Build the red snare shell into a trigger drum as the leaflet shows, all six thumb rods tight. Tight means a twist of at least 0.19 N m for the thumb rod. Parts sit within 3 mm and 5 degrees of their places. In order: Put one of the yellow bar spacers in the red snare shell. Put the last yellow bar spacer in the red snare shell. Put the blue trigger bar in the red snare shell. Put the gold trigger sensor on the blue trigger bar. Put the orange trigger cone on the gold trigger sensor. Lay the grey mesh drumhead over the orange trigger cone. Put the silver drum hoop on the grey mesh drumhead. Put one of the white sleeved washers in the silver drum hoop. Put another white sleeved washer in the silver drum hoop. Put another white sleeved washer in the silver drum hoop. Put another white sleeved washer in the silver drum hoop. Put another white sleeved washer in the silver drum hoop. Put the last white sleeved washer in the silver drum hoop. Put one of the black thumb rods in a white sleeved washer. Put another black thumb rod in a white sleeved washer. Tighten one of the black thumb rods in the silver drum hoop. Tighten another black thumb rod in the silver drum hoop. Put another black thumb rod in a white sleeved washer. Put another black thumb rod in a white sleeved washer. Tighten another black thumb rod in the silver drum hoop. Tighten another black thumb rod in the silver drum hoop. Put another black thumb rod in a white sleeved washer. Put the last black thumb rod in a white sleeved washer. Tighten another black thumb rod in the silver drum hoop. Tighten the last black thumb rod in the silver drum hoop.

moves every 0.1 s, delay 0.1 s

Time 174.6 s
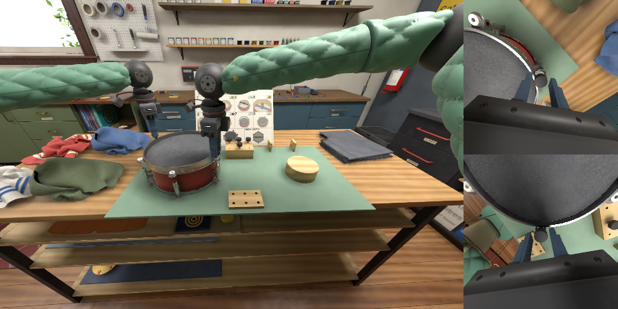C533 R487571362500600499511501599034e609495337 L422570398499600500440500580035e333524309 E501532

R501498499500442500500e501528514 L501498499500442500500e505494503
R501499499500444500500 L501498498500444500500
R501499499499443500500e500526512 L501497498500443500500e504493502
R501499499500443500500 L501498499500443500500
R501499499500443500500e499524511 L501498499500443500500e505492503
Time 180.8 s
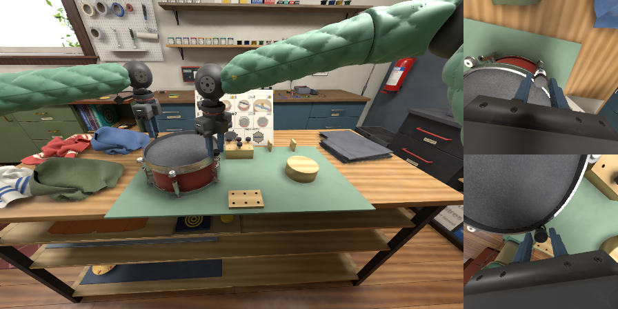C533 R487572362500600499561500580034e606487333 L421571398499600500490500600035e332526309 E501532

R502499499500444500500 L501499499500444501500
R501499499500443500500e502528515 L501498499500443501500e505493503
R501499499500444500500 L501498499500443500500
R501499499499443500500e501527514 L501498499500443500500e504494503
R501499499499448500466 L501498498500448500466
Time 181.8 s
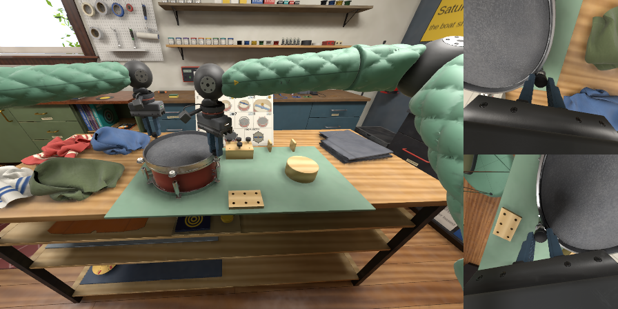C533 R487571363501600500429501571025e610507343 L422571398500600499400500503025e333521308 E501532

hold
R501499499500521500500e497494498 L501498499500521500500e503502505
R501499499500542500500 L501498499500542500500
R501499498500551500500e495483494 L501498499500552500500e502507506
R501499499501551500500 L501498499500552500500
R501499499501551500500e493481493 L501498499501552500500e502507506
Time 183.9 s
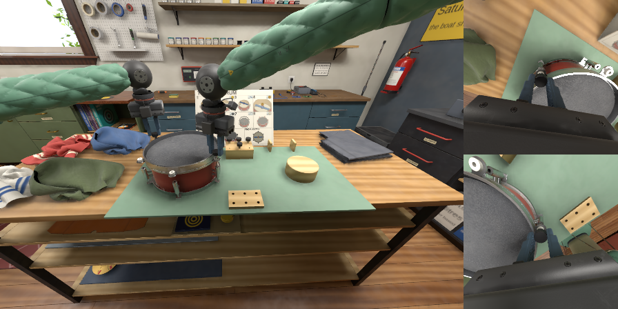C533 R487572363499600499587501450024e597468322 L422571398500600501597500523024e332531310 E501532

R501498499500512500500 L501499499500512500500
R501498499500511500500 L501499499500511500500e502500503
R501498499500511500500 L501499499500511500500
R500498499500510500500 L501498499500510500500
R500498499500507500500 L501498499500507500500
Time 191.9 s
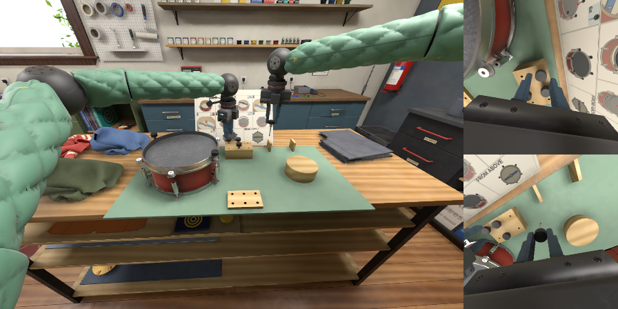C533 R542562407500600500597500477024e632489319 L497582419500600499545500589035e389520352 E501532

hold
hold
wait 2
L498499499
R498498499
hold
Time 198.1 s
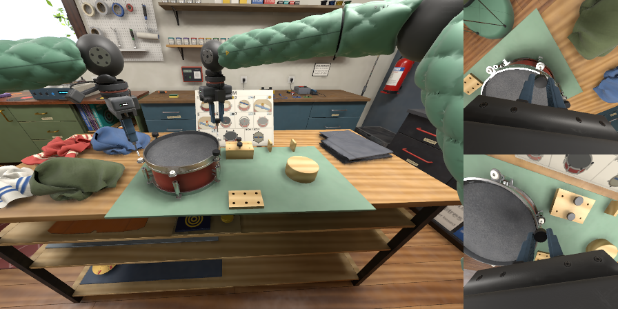C533 R486557399500600500586500551024e597488338 L422557361500600500431500573025e322519288 E501532

hold
hold
L501498499
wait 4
R501499499 L501499498
R501501499 L500501498
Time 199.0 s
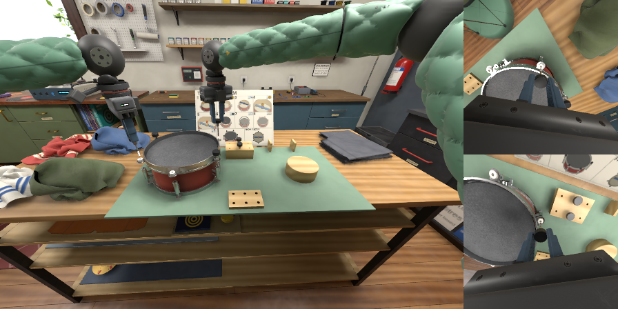C533 R487557399500600500586500551024e597488338 L423557361500600500431500573025e322519288 E501532

R501504500 L500503498
R501505500 L500504498
R500504499 L501504499
R501504499 L501504499
R501504499 L501504499
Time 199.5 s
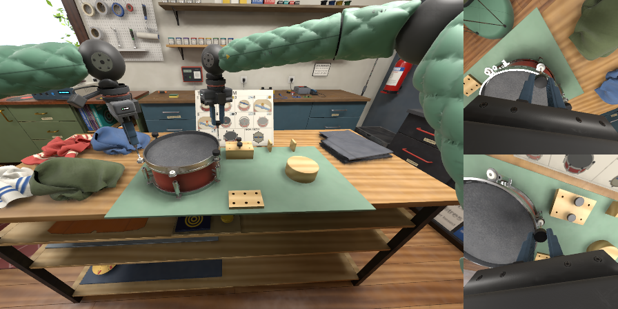C533 R486560400500600500586500551024e597490339 L423560361500600500431500573025e321520288 E501532

R501504498 L501504498
R501504498 L501504498
R501505498 L501505499
R501505499 L501505499
R501505499 L501504499e501501503
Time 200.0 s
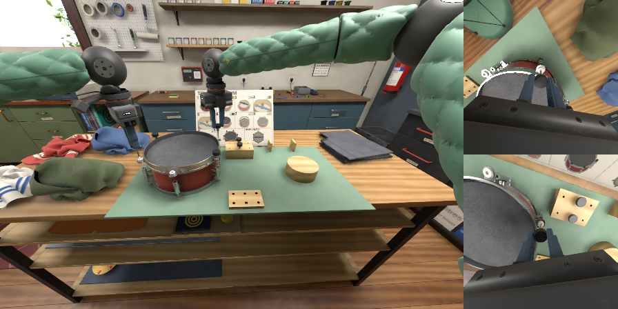C533 R486563400500600500586500551024e598491339 L423563361500600500431500573025e321521288 E501532

R501504499 L501504498e502500503
R501504499 L501504498e501502503
R501504499 L501504498e502502504
R501505499 L501504499
R501505499 L501504499
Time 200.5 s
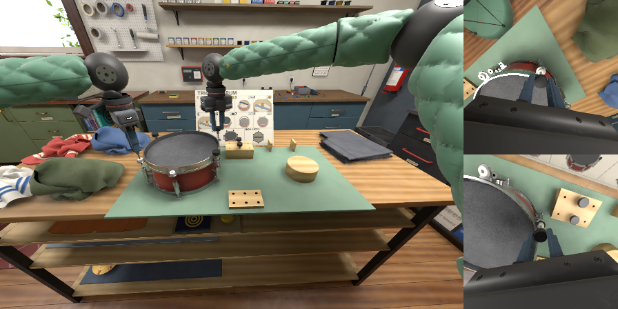C533 R486566400500600500586500551024e598492340 L423566361500600500431500573025e321522288 E501532

R501504499 L501504499
R501504499 L501504499
R501504499 L501504499
R501504498 L501504499
R501504498 L501504499
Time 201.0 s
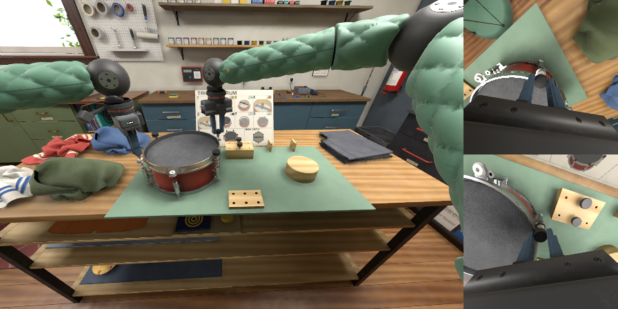C533 R486569400500600500586500551024e598493341 L423569361500600500431500573025e320523288 E501532

R501503499 L501503498
R501501499
hold
hold
R501500499500515500500 L501499499500522500500
R501500499500531500500e488490498 L501499499500544500500e501505505
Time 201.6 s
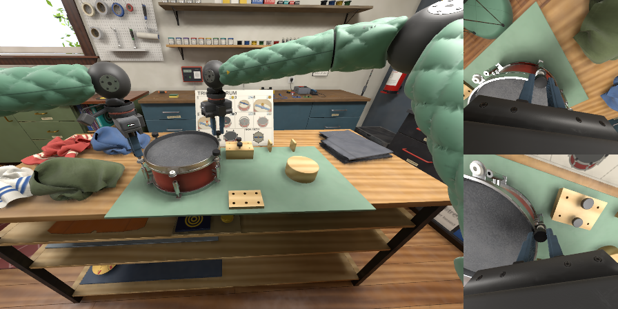C533 R486571400500600500587500549024e598494341 L423571361500600500433500575025e320524288 E501532

R501500499500539499500 L501499499500553500500
R501500499500539499500 L501499499500553500500e501505505
R501500499500540500500 L501499498500555500500
R501500499500539500500 L501499498500554500500e501506505
R501500499500539500500 L501499498500554500500
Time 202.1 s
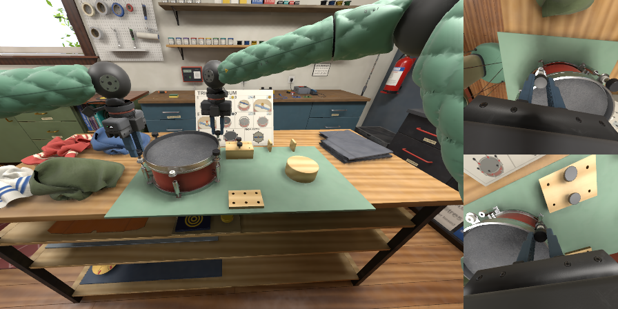C533 R486570400500600500598500482024e594486338 L422570361500600500522500598025e320526289 E501532

R501500499501540499500 L501499498500555500500e501506505
R501499499500539499500 L501499498500554500500
R501499498500540500500e481485494 L501499498500555500500e500506504
R501499498500540500500 L501499498500555500500
R501499498500539499500 L501499498500554500500e500506504
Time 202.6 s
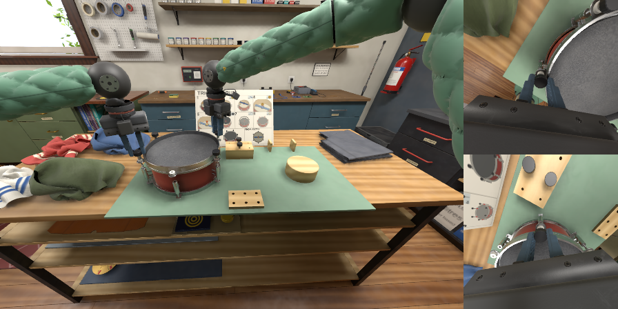C533 R486571400499600500562500422024e588477333 L422571361500600500594500535025e320529290 E501532

R501499498500538499500 L501499498500554500500
R501499498500539499500 L501499498500554500500e500506504
R501499498500539500500 L501499498500554500500
R501499498500537500510 L501500498500551500510e500505503
R501499498500523500500 L501500498500532500500
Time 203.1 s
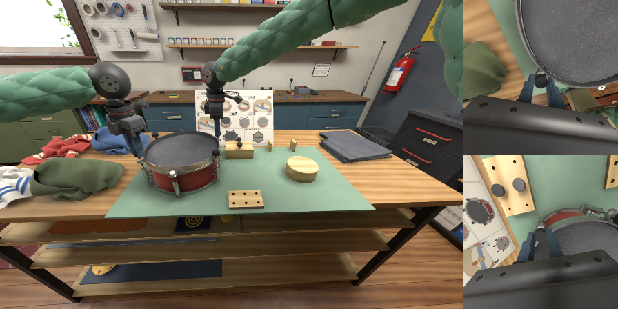C533 R486571400499600500497500400024e580467327 L423571361500600500581500442025e320532291 E501532

R501499498500503499500 L501500498500507500500
R502499499500477500500 L501498499500478500500
R502499499500455500500 L502498500500455500500e500498501
R502499499500445500500 L502498500500445500500
R501499499500443500500 L501498499500444500500e501495500
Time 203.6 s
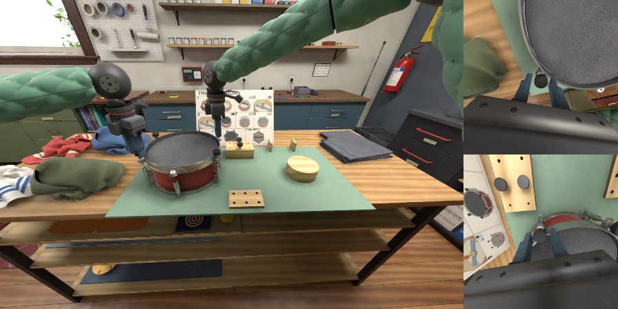C533 R486571400500600500527500404034e582469328 L423571361500600500593500464035e320532291 E501532

R500499499500443500500 L500498498500443500500
R500498498500444500500e512530520 L501498498500443500500e502495501
R501499498500443500500 L501499499500443500500
R501499499500442500500 L501498499500442500500e502494501
R502499500500443500500 L501498499500442500500
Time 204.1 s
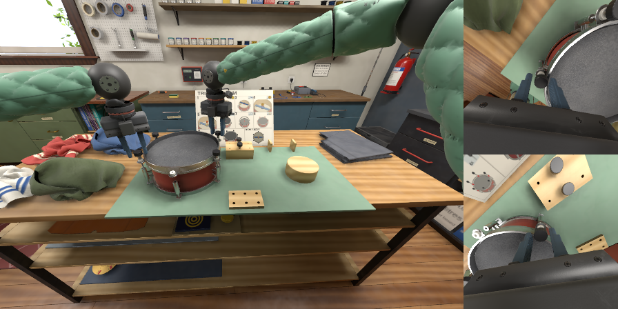C533 R486571399500600500597500474034e592483336 L423571361500600500579500561035e320529290 E501532

R501498499500444500500e506527515 L501498499500444500500e503494501
R501499499500443500500 L501499498499443500500
R500499498500442500500 L501498498500442500500
R501499499499443500500e503527514 L501498499500443500500e503494503
R501499499499443500500 L501498500500443500500
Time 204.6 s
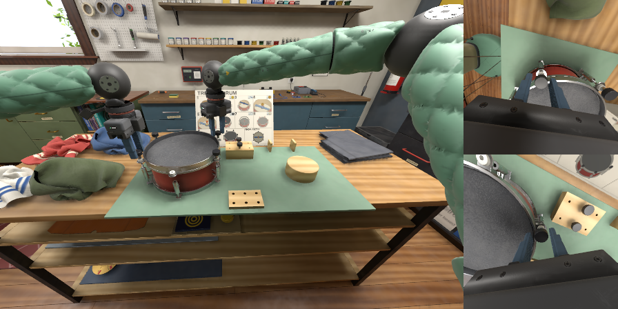C533 R486571399501600500572499569034e598496342 L423571361500600500489500599035e320526289 E501532

R501499499500442501500e502524511 L501498499500442500500e503493502
R501499499500443501500 L501499499500442500500
R501498499500444500500 L501498498499444500500e503494502
R501499499500442500500 L501498499499442500500
R501499499500443500500e499522509 L501498499500444500500e503493502
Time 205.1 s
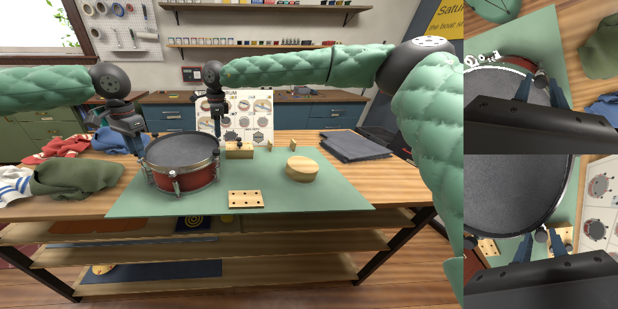C533 R486571400500600500477500597034e601506346 L423571361500600500408500540035e320523287 E501532

R501499498500443500500 L501499499500443500500
R501498498500443500500 L501498498500443500500e503493501
R501499499500442500500 L501499498500442500500
R501499500500444500500e497518507 L501498499500444501500e503493502
R501499499499443500500 L501498499500443500500
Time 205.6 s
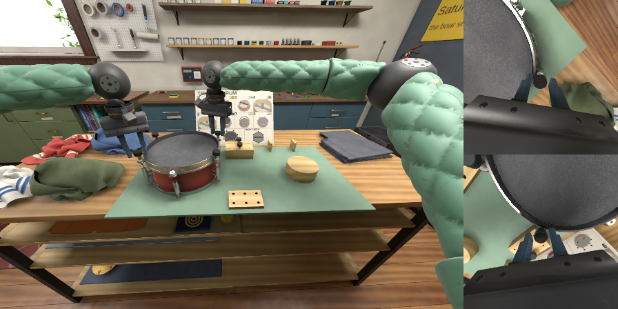C533 R486571400500600500405500530034e603516350 L423571361500600500419500442035e321519286 E501532

R501498499500443500500 L501498499500443500500e504492502
R501499499500442500500 L501498499500442500500
R501498498500443500500e496516506 L501498499500443500500e505491502
R501499498500446500466 L501498499500446500466
R501498499500465500500 L501498499500465500500
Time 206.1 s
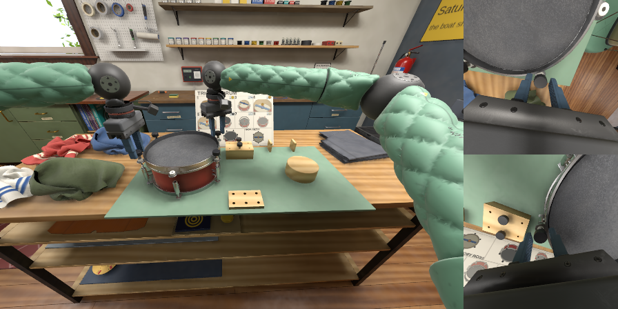C533 R486571399500600500425500434034e603523352 L422571361500600500507500400035e322515285 E501532

R501499499500484500500 L501498499500484500500
hold
hold
hold
hold
R500499498500523500500e495497501 L501499499500523500500e502501505
